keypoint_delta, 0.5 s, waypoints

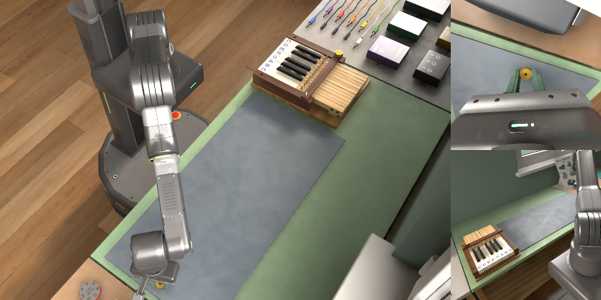R -179 1234 417, 0 100 0, -98 0 22, 23. Base. Camera 1258, -1 83 56, 100 1 0

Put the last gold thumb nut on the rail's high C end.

R506421508477499506522499496 B500500500
